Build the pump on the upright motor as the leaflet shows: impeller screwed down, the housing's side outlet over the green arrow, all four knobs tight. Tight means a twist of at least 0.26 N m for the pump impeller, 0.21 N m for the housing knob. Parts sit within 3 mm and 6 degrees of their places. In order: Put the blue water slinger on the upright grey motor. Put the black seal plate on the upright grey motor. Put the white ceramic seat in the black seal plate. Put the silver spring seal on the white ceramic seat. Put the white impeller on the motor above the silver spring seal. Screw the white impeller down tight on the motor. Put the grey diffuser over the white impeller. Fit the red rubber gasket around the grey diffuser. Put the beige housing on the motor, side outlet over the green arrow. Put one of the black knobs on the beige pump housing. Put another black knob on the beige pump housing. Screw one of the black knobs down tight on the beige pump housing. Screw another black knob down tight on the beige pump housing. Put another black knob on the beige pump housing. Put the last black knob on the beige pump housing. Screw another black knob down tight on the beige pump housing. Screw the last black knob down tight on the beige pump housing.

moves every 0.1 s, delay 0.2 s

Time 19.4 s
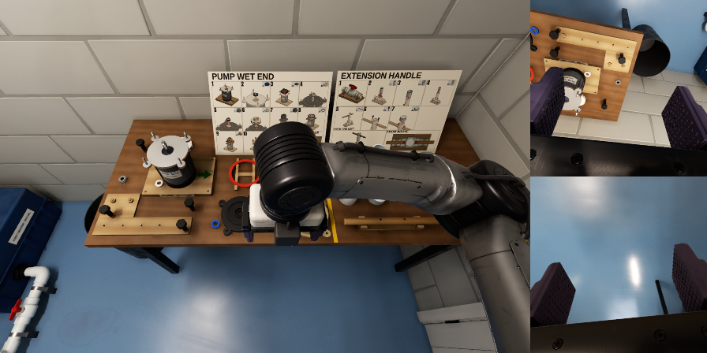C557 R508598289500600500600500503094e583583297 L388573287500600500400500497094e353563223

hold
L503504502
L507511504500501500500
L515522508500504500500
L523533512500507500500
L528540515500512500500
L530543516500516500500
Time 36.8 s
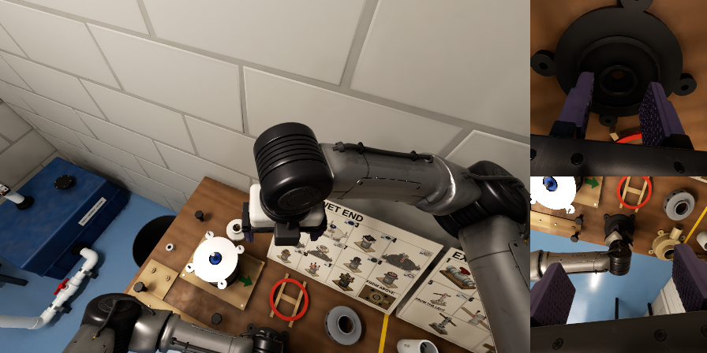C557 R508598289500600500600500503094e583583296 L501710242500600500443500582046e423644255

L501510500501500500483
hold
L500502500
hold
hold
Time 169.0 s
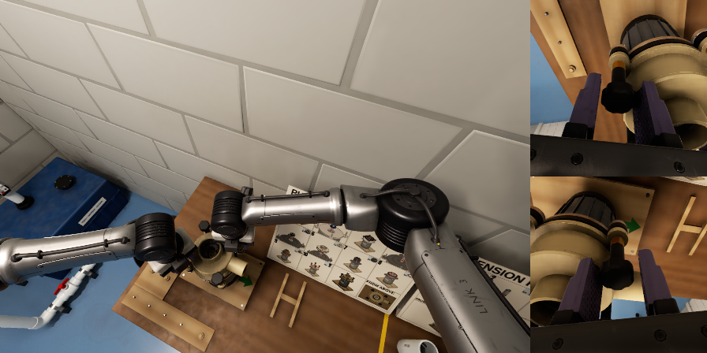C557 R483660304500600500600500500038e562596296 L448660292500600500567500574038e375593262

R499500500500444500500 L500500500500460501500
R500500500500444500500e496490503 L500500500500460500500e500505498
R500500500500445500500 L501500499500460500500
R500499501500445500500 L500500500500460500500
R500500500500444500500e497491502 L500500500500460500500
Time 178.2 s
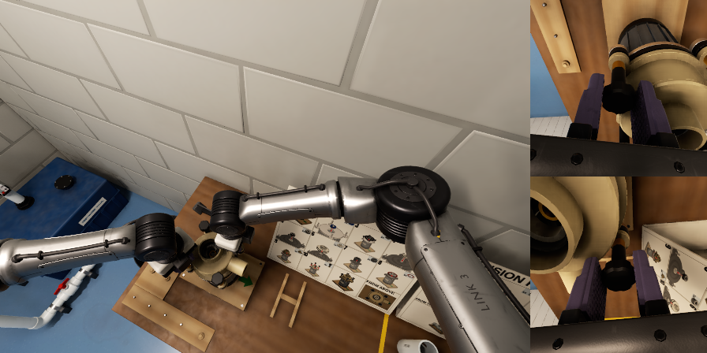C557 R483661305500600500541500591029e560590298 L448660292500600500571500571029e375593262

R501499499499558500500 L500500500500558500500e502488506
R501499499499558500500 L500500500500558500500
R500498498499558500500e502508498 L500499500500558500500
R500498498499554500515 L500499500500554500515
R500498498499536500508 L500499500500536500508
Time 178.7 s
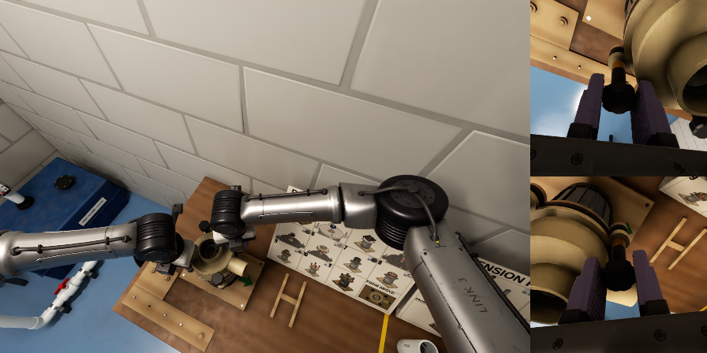C557 R483661305500600500599500511029e561594297 L448660292500600500597500475029e376587264

R500498498499512500500 L500499500500512500500
R500498498500481500500 L500499500500481500500
R500499499500456500500e498489503 L500500500500456500500
R500501500500444500500 L500501500500444500500
R500500500499441500500 L500501500500442500500e499508496
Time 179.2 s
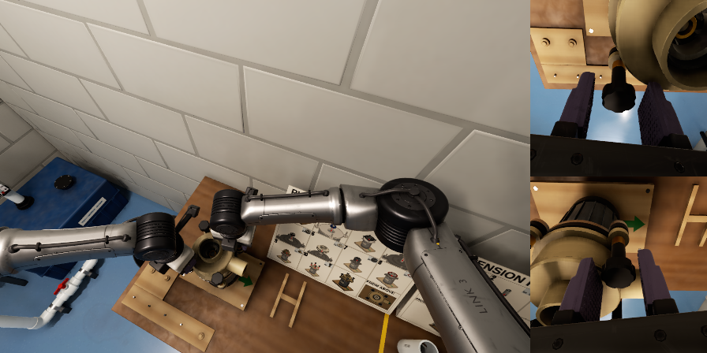C557 R483660305500600500599500488037e562596296 L448660292500600500589500454042e376585265

R500500500500441500500 L500500500500442500500
R500500500500442500500 L500500500500442500500
R500500500500442500500e496489503 L500500500500442500500
R500500500500442500500 L500500499500442500500
R500500500500442500500 L500500500500442500500
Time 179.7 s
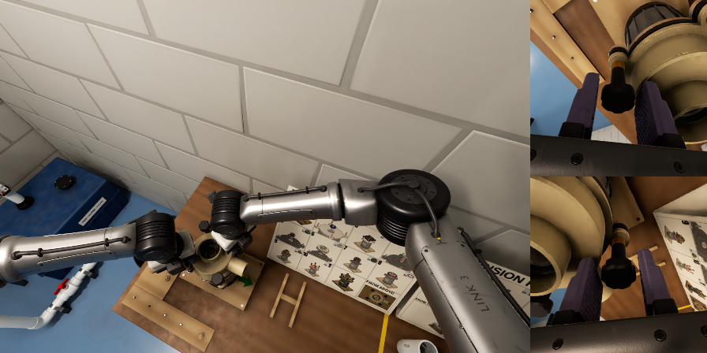C557 R483660305500600500560500580037e561591297 L448660292500600500585500553037e375590263

R500500499500442500500 L500500500500442500500e500508496
R500500500500442500500 L500500500500442500500
R499500500500442500500e496490502 L500500500500442500500
R500500500500442500500 L500500500500441500500
R500499500500442500500 L500500500500442500500
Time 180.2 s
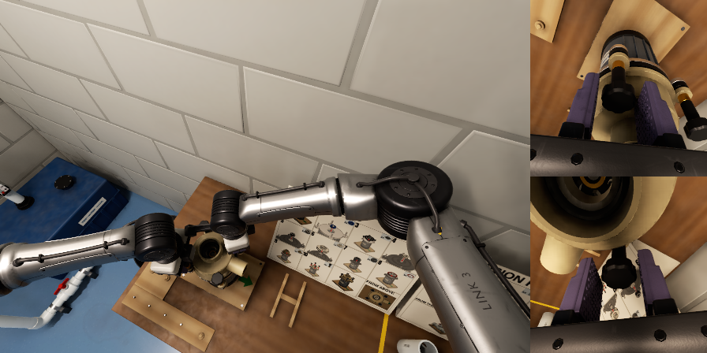C557 R483660305500600500462500592037e560587298 L448660292500600500497500600037e375595260

R501500500500442500500 L500500500500442500500e501508496
R500500500500442500500 L500500500500443500500
R500500500500442500500e498492501 L500500501500442500500
R500500500500442501500 L501500500500442500500
R500500500500442501500 L500500500500442500500
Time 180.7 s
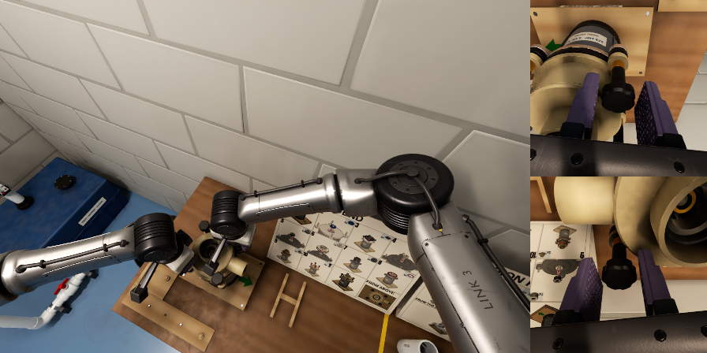C557 R483660305500600500401500513037e558583299 L448660292500600500412500548037e375601257

R500500500500442500500e496493501 L500500500500442500500
R499499500500442500500 L500500500500442500500
R499499501500445500483 L500500500500446500483e502509496
R501501500500464500500 L500501500500464500500
R500501500500489500500 L500501500500488500500
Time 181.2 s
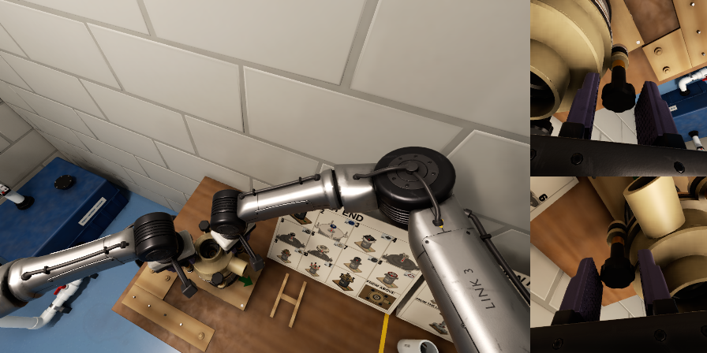C557 R483660305500600500438499421037e557579300 L448660292500600500415500448037e376607254

R500500500500520500500 L500500500500520500500
R500500500500544500500 L500500500500544500500
R500500500500556500500e501502500 L500500500500556500500
R500500500500558500500 L500500500500558500500e498486507
R500500500500557500500 L500500500500558500500
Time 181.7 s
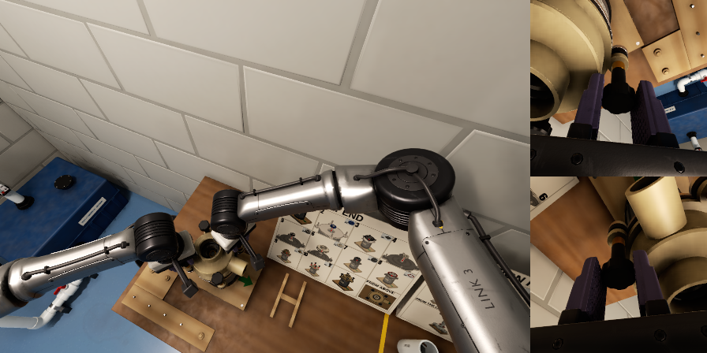C557 R483660305500600500424500435029e557580299 L448660291500600500406500465029e376607254

R500500500500558500500 L500500500500558500500
R500500500500558500500 L500500500500558500500
R500500500500558500500 L500500500500558500500
R500500500500558500500e502505499 L500500500500558500500e500488506
R500500500500558500500 L500500500500558500500
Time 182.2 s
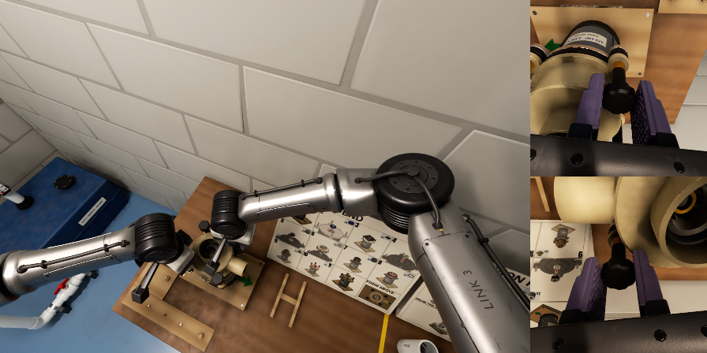C557 R483660305500600500405500532029e558583299 L448660291500600500423500563029e375601257

R500500500500559500500 L500500500500559500500
R500500500500559500500e502506499 L500499500500558500500
R500500500500558500500 L500499500499558500500
R500500500500558500500 L500499500499558500500
R500500500500558500500e502508498 L500499500499558500500e501488507
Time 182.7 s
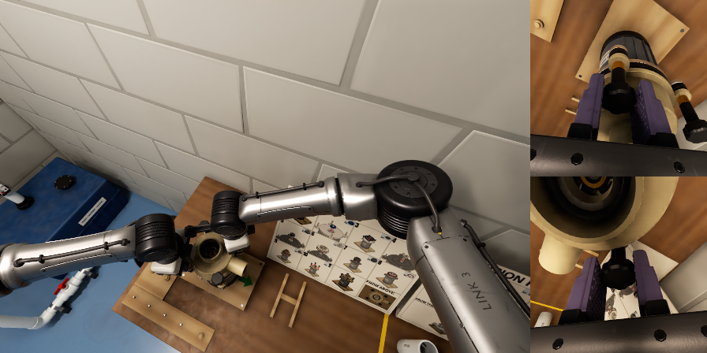C557 R483660305500600500480500598029e559586299 L448660292500600500516500599029e375596260

R500500500499558500500 L500499500499558500500
R500500500500558500500 L500499500500559500500
R500499500500558500500e502508498 L500499500500558500500
R500499500500559500500 L500499500500558500500
R500499500500559500500 L500499500500558500500
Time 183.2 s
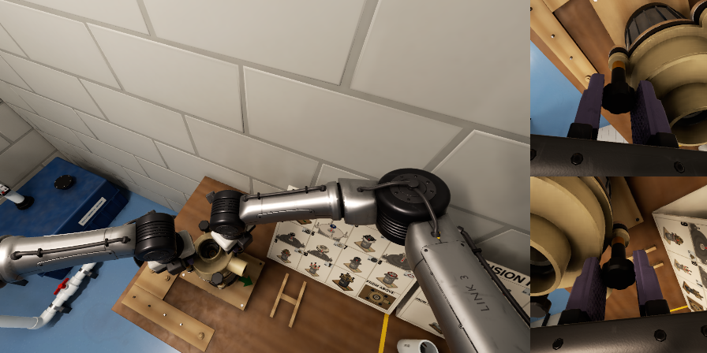C557 R483660305500600500574500567029e561591298 L448660292500600500593500536029e375591263

R500499500500559500500e503509497 L500499500500559500500e503487507
R500499500500554500514 L500499500500555500514
R500499500500536500508 L500499500500536500509
R500499500500516500500 L500499500500516500500
hold
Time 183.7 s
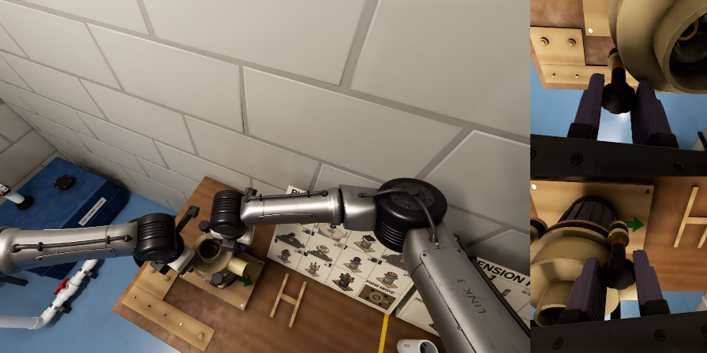C557 R483661305500600500597500474029e562596296 L448661292500600500581500442030e377585266

hold
hold
hold
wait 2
R500500500500477501500 L500500500500476501500
R500500500500453501500e500490503 L500499500500453501500
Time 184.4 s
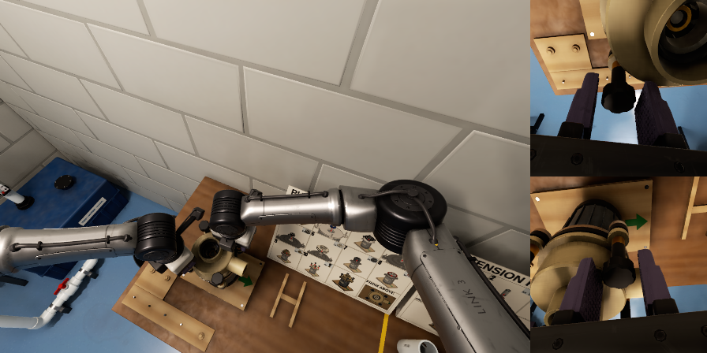C557 R483660305500600500595500468037e562597296 L448660292500600500577500436038e377585266

R501500500500442501500 L500500499500442501500
R500500500500442500500 L500500500501442500500
R500500500500442500500e497489503 L500500500501442500500
R499500500500442500500 L500500500500441500500e498507496
R500500500500442500500 L500500500500441500500
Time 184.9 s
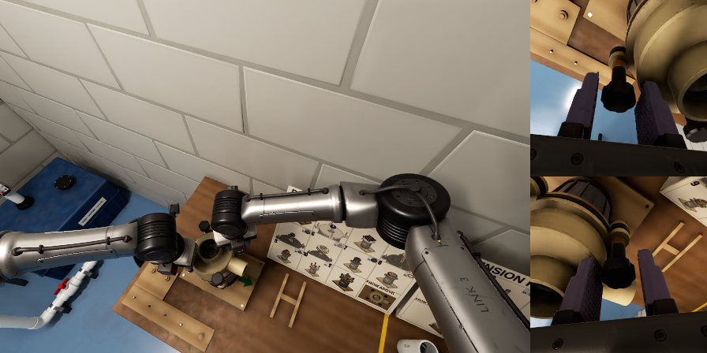C557 R483660305499600499592501539037e562593297 L448660292499600500600501504038e376589264

R500500500500442500500 L500500500500442500500
R500500499500442500500e497490502 L500500499500442500500
R500500500500442500500 L500500500500442500500
R500499501500442500500 L500500501500442500500
R500500500500441500500e496491502 L500500500500442500500
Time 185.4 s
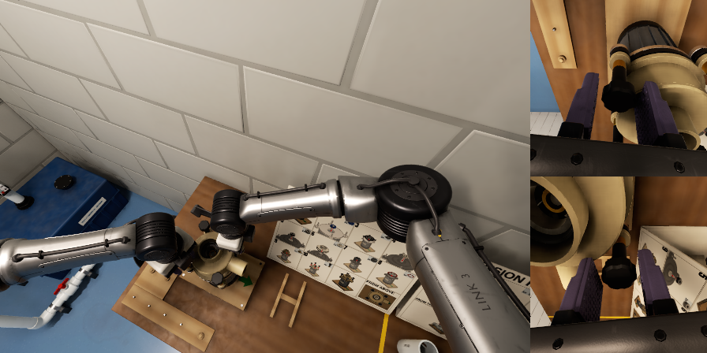C557 R483660305500600499513501599037e560588298 L448660291500600499546501589038e375593261

R500500500500442500500 L500500499500442500500e500508496
R500500500500442500500 L500500500500442500500
R501500500500442500500 L500500501500442500500
R500500500500441500500 L500501500500442500500
R500499500500442500500e498493501 L500500499500442500500
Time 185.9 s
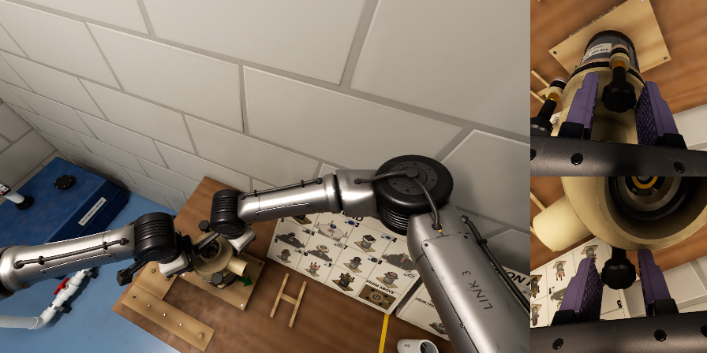C557 R483660305501600499421501561037e558584299 L448660292500600500447500585038e375598259

R500500500500442501500 L500500500500442500500
R500500500500442501500 L500500500500442500500e502509496
R500500500500442500500 L501501500500442500500
R499499500500442500500e496492501 L500500500500442500500
R500500500500446500483 L500500500500446500482
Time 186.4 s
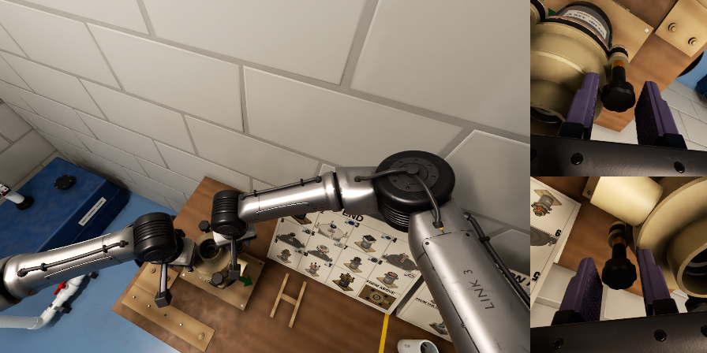C557 R483660305500600500407500462037e558581299 L448660291500600500400500497038e375604256

R500501500500464500500 L500500500500464500500
R500501500500488500500 L500501500500488500500
R500500500500520500500 L499501500500520500500
R500500500500544500500e501502500 L500500500500544500500e499489506
R500500500500556500500 L500500500500556500500
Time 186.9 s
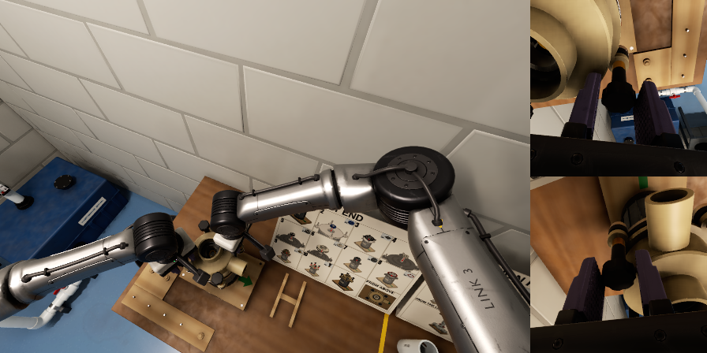C557 R483660305500600500456500410029e556579300 L448660291500600500428500431030e376608253

R500500500500558500500 L500500500500558500500
R500500500500558500500e503506499 L500500500500558500500
R500500500500558500500 L500500500500558500500
R500500500500558500500e503505499 L500500500500558500500
R500500500500558500500 L500500500500558500500
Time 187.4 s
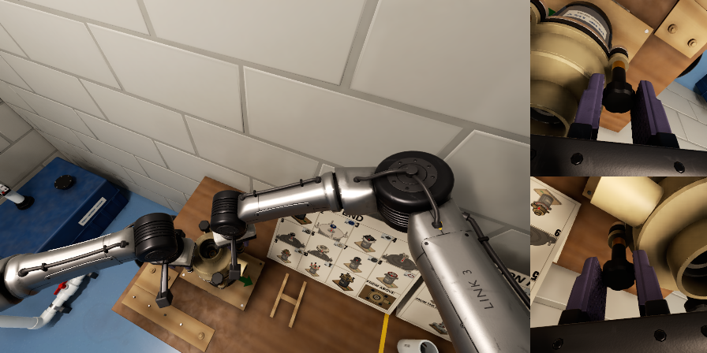C557 R483661305500600500402500481029e558582299 L448660291500600500401500516029e375603256

R500499500500558500500e502504500 L500500500500558500500e500488507
R501499500500558500500 L500500500500558500500
R501499500500559500500 L501500500500559500500
R501499500500558500500e502506499 L501500500500558500500
R501499500500558500500 L501500500500558500500
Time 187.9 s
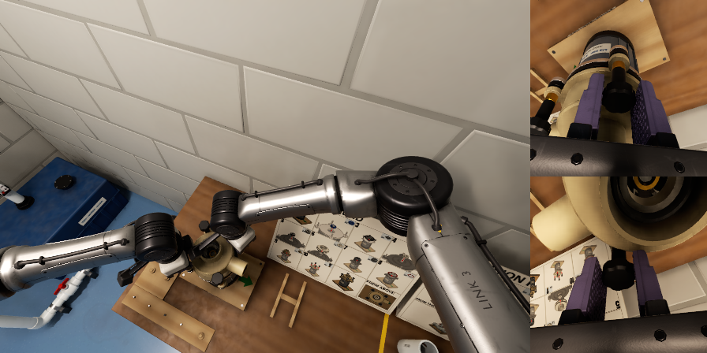C557 R483660305500600500434500575029e559585299 L448660291500600500464500593029e375597259

R501499500499558500500 L500500500500558500500
R501499500499558500500e503506499 L500500500500558500500e501487506
R501499500499558500500 L500500500500558500500
R501499500499558500500 L500500499499558500500
R501499499499559500500 L500500499499558500500
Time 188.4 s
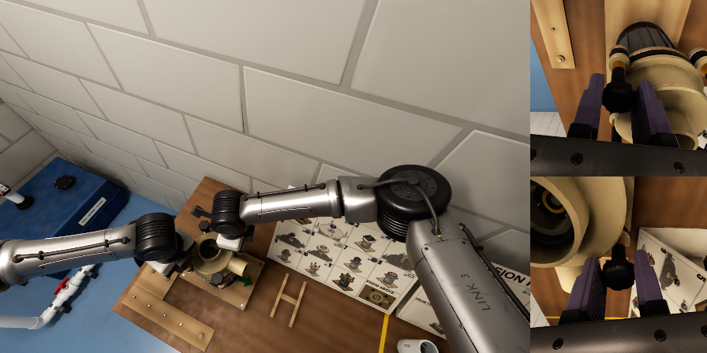C557 R483661305500600500531500595029e560589298 L448660292500600500562500578029e375592262

R501499499499558500500e503508498 L500500499500558500500
R500499499499558500500 L500500499500559500500
R500499499499558500500 L500500499500558500500
R500499499500555500514e503509497 L500500499500554500515e503488506
R500499499500536500509 L500500499500536500508
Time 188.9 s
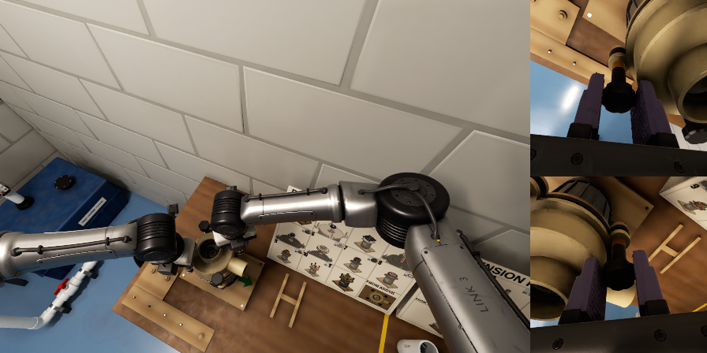C557 R483661305500600500598500521029e561594297 L448660292500600500599500485029e376587264

R500499499499511500500 L500500500500512500500
R500500500499480500500 L500499500500480500500
R500500501500456500500 L500499500500456501500
R500500500500445501500e498488504 L500500500500444500500
R500500499500442500500 L500500500500442500500
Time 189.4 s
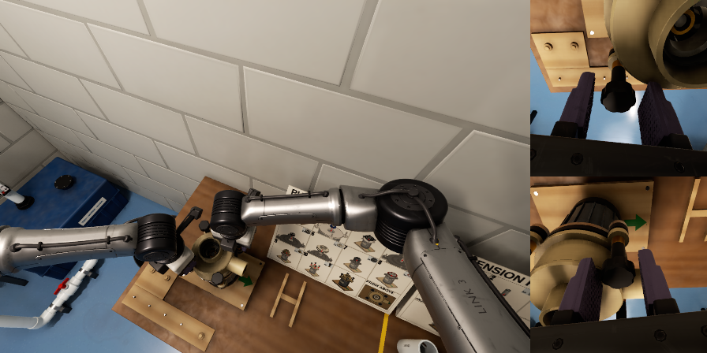C557 R483661305500600499598500480038e562596296 L448660292500600500585500447043e377585266

R500500500500442500500 L500500500500442500500
R500500500500441500500e497490502 L500500500500442500500e499508496
R501500500500442500500 L500501500500442500500
R500499500500442500500 L500500501500442500500
R499500500500442500500e497491502 L500500500500442500500
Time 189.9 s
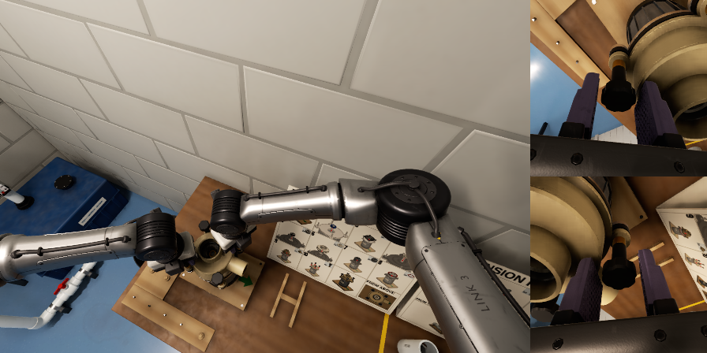C557 R483660305500600499568501573038e561591298 L448660291500600499589501545037e376590263

R500500500500442500500 L500500500500442501500
R500500500500442500500 L500500500500442500500
R500500500500442500500e497492501 L500500500500442500500e499508495
R500500500500442500500 L500500499500442500500
R500499500500442500500 L500500500500442500500
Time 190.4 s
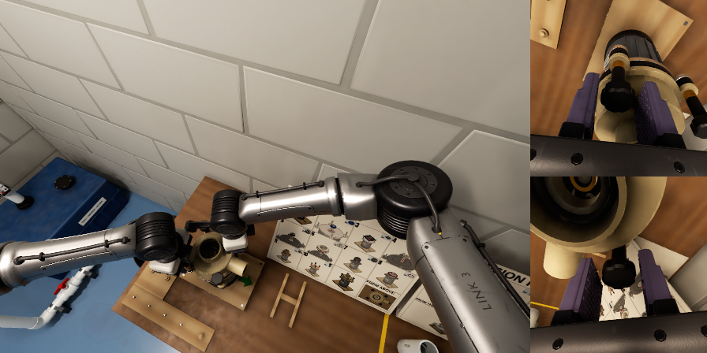C557 R483660305500600499471501596038e559586299 L448660292500600499506501600037e375596260

R501500500500442500500e499494501 L501500500500442500500
R500500500500442500500 L500500500500442500500
R500500501500442500500e498492501 L500500500500442501500
R500500500500443500500 L500500500500443500500
R500500500500443500500 L500500500500443500500e501508496
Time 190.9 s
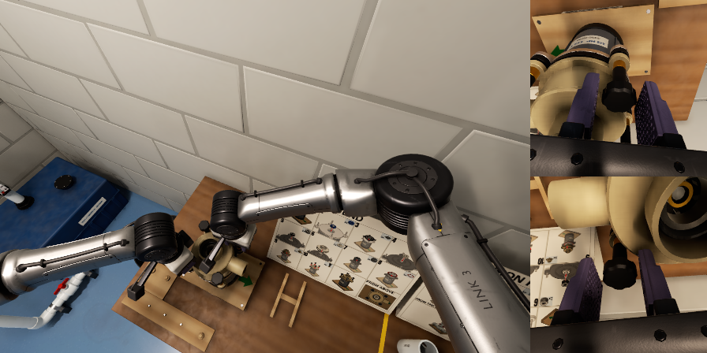C557 R483660305501600500403501523038e558583299 L448660292501600500417500555037e375601257

R500500499500442500500 L500501500500442500500
R499500500500441501500e498493501 L500500500500441500500
R500500500500445500482 L500500500500445500483
R500500500500464500500 L500500500500465500500
R500500500500485500500 L500501500500485501500
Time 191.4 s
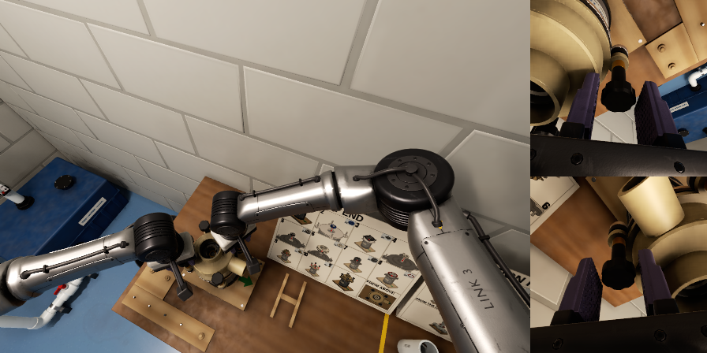C557 R483660305500600500431500428038e557580300 L448660292500600500410500456037e376606254

R500500501500497500500
R500500500 L500501500500499500500
hold
hold
hold
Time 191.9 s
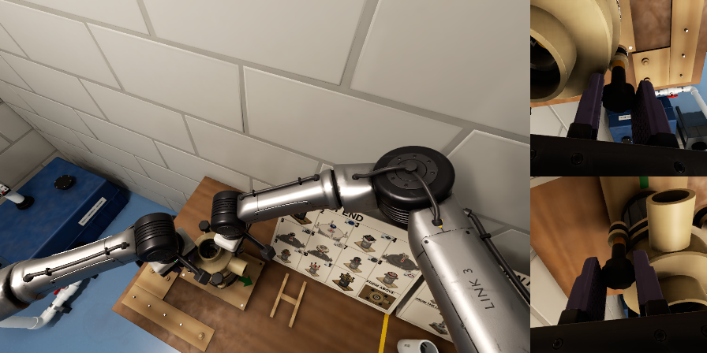C557 R483660305500600500458500409029e556579300 L448660292500600500429500429029e376608254

hold
R500500500500523500500 L500501500500524500500
R500500500499546500500e502504500 L500501500500548499500e497489504
R500500500499558501500 L500501500500559499500
R500500500500558501500 L500501500500558499500
R500500500500558500500e503505499 L500501500500558500500
R500500500500558500500 L500501500500559500500
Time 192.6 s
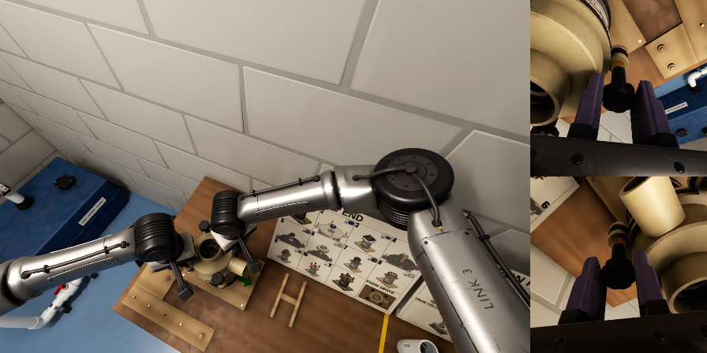C557 R483661305500600500418500442029e557581299 L448660292500600500403500475029e376605255

R500500500500558500500e501503500 L500501500500558500500
R500500500500558500500 L500501500500558500500e499488507
R500500500500558500500 L500501500500558500500
R500500500500558500500 L500501500499558500500
R500500500500558500500 L500501500499558500500
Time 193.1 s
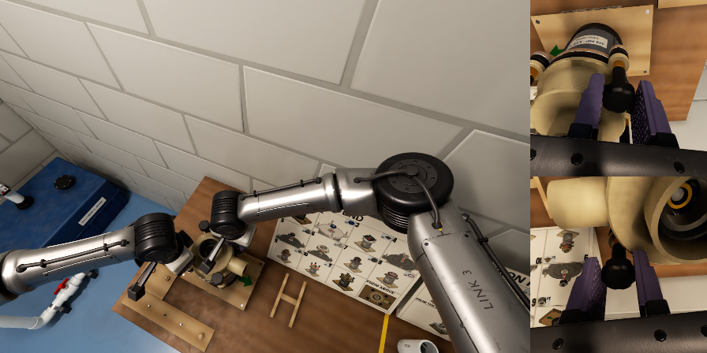C557 R483660305500600500409500541029e558583299 L448660292500600500430500571029e375600258

R500500500500558500500e503506499 L500501500499558500500
R500500500500559500500 L500500500500559500500
R501500500500558500500 L500500500499558500500e501487507
R501500500500558500500 L500500500499558500500
R500500500500558500500 L500500500499558500500
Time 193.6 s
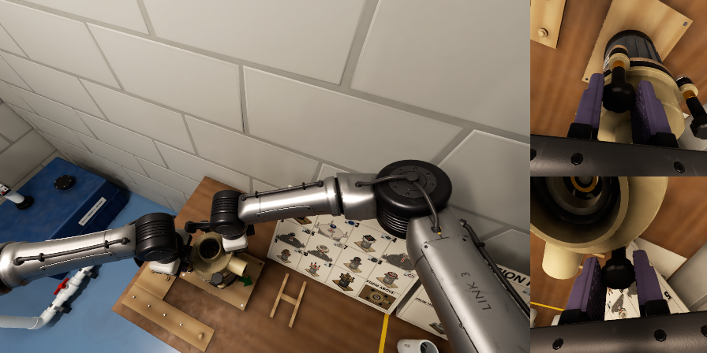C557 R483660305500600500490500600029e559587298 L448660292500600500526500597029e375595261

R500500500500558500500e503507498 L500500500500558500500
R500500500500559500500 L500500500500559500500
R500500500500558500500 L500500500500559500500
R500500500500558500500e503509498 L500500500500558500500
R500500500500558500500 L500500500500558500500e503487507
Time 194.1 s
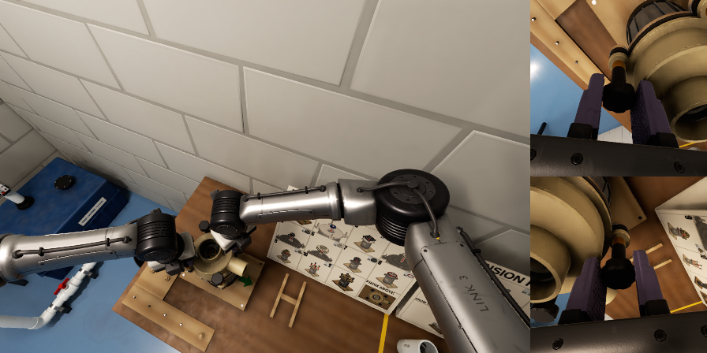C557 R483661305500600500581500558029e561592297 L448661292500600500597500526029e376589264

R500500500500554500515 L500500500500554500514
R500500500500536500508 L500500500500536500509
R500500500500512500500 L500500500500512500500
R500500500500481500500 L500500500500481500500
R500500500500456500500 L500500500500456500500
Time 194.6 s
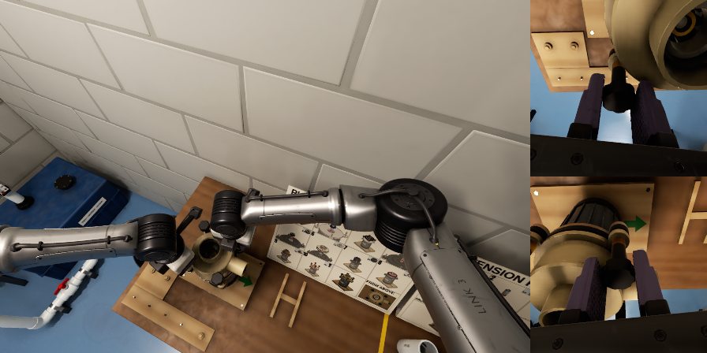C557 R483661305500600500596500471029e562596296 L448661292500600500579501439029e377584266

R500499500500444500500e497487504 L500500500500444500500
R500500499500442500500 L500500500500442500500
R500500500500442500500 L500500500500442501500
R500501499500442500500 L500500500500442500500
R500500500500442500500e497489503 L500500500500442500500e500508496
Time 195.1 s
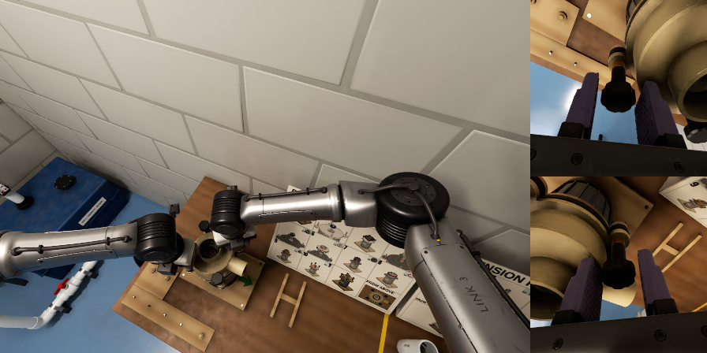C557 R483660305500600500592500539037e561592297 L448660292500600500600500504038e376588264

R500499500500442500500 L499500500500442500500
R500499501500442500500 L500500500500442500500
R500500500500442500500e497491502 L500501499500442500500
R500501500500442500500 L501501499500442500500
R500500500500442500500 L500500500500442500500
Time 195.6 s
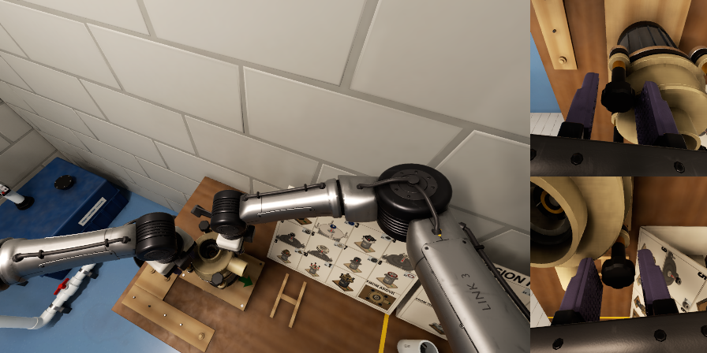C557 R483660305500600500513500599037e560588298 L448660292500600499547501588038e375593261

R500500500500442500500e498492501 L500500501500442500500e500507496
R500500500500442500500 L500500500500442500500
R500500500500442500500 L500500501500442501500
R500500500500442500500e498493501 L500500500500442500500
R500499500500442501500 L501500500500442500500
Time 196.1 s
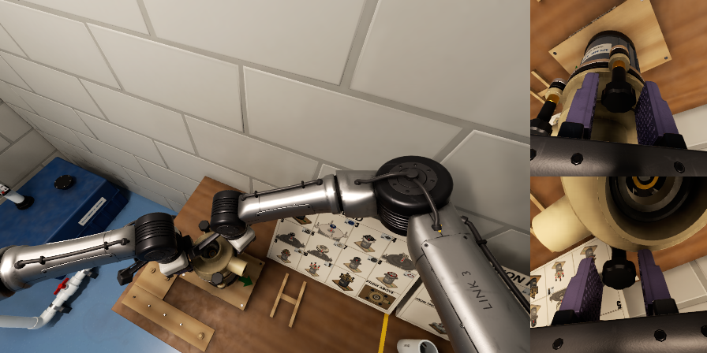C557 R483661305500600500420500561037e558584299 L448661292501600500447501585038e375598259

R500499501500442501500 L500500500500442500500
R500500500500442500500e498494501 L500500500500442500500e501509495
R500501500500446500483 L500500500500446500482
R499500500500464500500 L500500500500464500500
R500501500500488500500 L500501500500489500500
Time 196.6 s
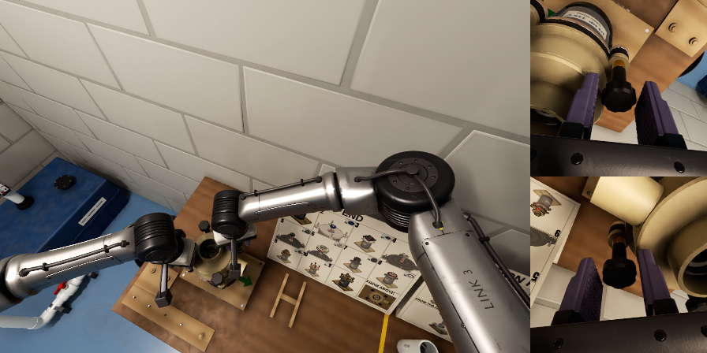C557 R483661305500600500408500462037e557581299 L448661292500600500400500497038e375604256

R500500500500519500500 L500501500500519500500
R500501500500543500500e500501500 L500500500500542500500
R500501500500555500500 L500500500500554500500
R500501500500557500500 L500500500500557500500e499487507
R500501500500557500500 L500500500500556500500
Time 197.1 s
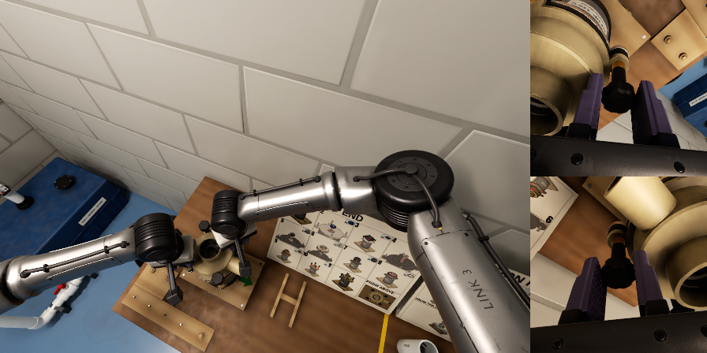C557 R483661305500600500409500460029e557581299 L448661292500600500400500495029e376604256

R500500500500557500500 L500500500500556500500
R500500500500556500500 L500500500500557500500
R500500500500556500500e502506499 L500500500500557500500
R500500500500557500500 L500500500500557500500
R500500500500557500500e501505499 L500500500500556500500
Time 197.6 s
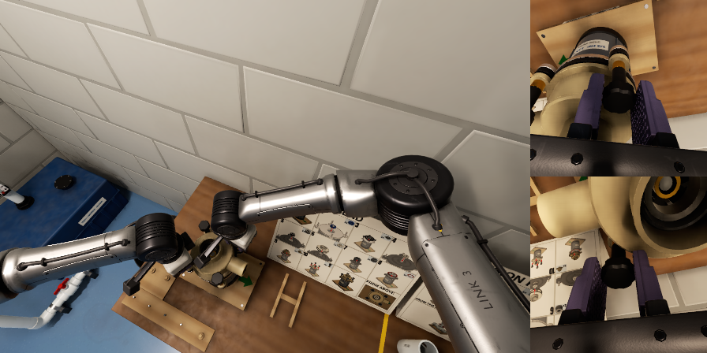C557 R483661305500600500417500556029e559584299 L448661292500600500443500582029e375599259

R500500500499557500500 L500500500500556500500
R500500500499558500500 L500500500500557500500e501488507
R500500500500558500500e501506499 L500500500500558500500
R500500500500558500500 L500499500499559500500
R500500500500557500500 L500499500499558500500
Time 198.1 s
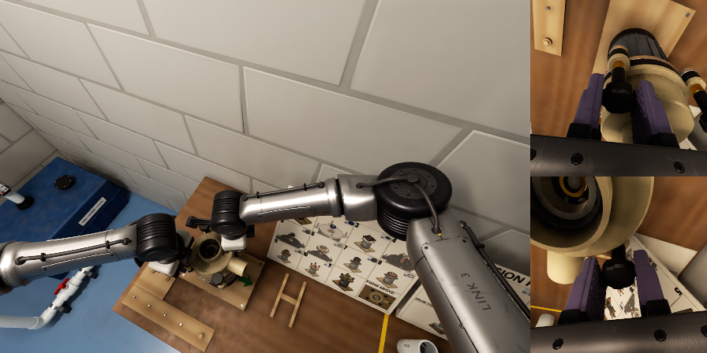C557 R483661305500600500503500600030e560588298 L448661292500600500537500593030e375594261

R500500500500557500500 L500499500500558500500
R500500500500558500500e502509498 L500500500500558500500
R500501500499554500500 L500500500500554500500
R500501500499536500500 L500500500500535500500
R500501500500515500500
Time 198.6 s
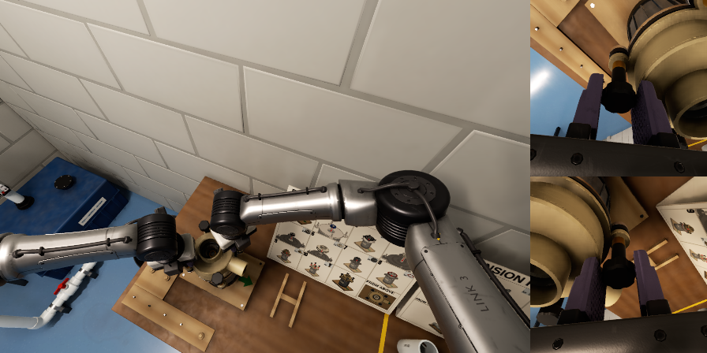C557 R483661305500600500586500551030e561592297 L448661292499600500599501516030e376589264

hold
L500500500500501500500
R500501500500503500500 L500500500500504500500
R500501499500515500500 L500499500500516500500
R500501499500529500500e501503499 L500499500499529500500e501491504
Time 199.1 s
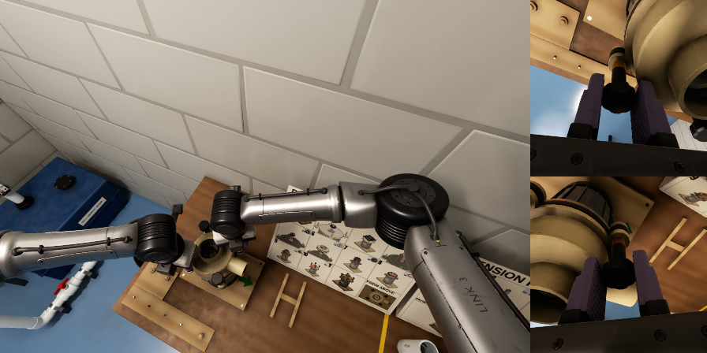C557 R483660305500600500598500522029e561594297 L448661291499600500599501486029e376588265

R500501499500536500500 L500499500499536500500
R500500500500535500500 L500499501500535500500
R500500500500524500500 L500499500500523499500
L500499500500510500500
L500499500500503500500
